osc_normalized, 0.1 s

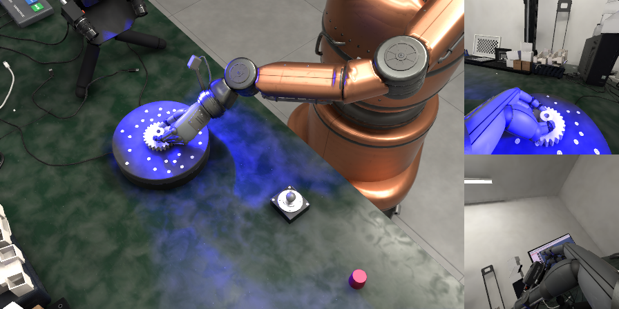R 407 -306 306, 89 45 9, 38 -83 42, 81, tips 13 -10 103, 18 89 104, 3 90 105, -11 90 102. L 712 -65 78, 48 -66 -58, -81 -58 -1, 9, tips 13 -26 104, 13 -57 105, 5 -38 53, -9 -36 47. Camera 955 530 900, -33 -45 -83, -78 62 -3

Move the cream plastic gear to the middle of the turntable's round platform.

[0.000, 0.000, 0.000, 0.000, 0.000, 0.000, -1.00, 0.000, 0.000, 0.000, 0.000, 0.000, 0.000, 0.000, 0.000, 0.000, 0.000, 0.000, 0.000, 0.000, 0.000, 0.000, 0.000, 0.000, 0.000, 0.70, -0.005, 0.015, 0.000, -0.001, -0.014, 0.000, 0.000, 0.000, 0.000, 0.000, 0.003, 0.008]
